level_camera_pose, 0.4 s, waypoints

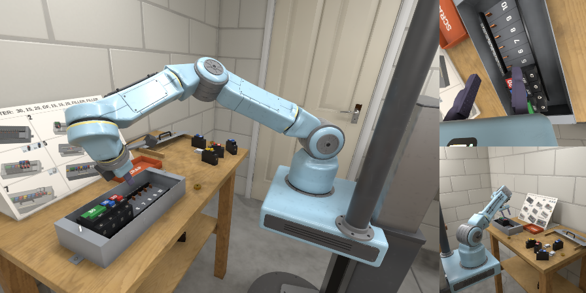R -221 302 489, 8 88 46, 81 21 -55, 50. Camera 1325, 2 37 93, 100 -6 0
R445575372508588546581521445050

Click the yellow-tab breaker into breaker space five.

R447568382482594528553533422050
